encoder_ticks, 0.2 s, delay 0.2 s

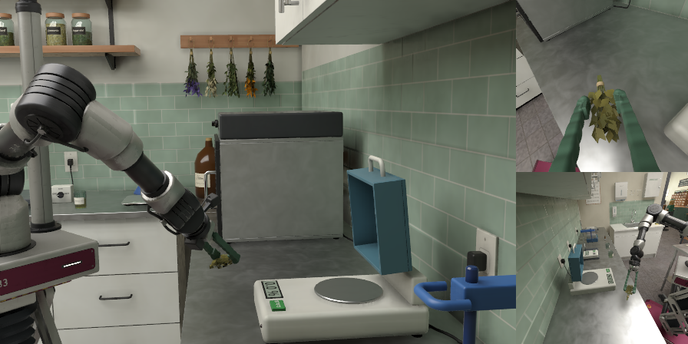R joints 11 65 56 121 30 4 63, 357 415 103, -20 75 -63, 97 26 0, 39. Torso joints 325. Camera 1229 -494 484, -63 76 -13, 77 64 -2
2173,2785,2680,3425,2392,2095,2763,39,325

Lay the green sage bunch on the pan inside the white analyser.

2150,2718,2636,3306,2371,2229,2848,29,324
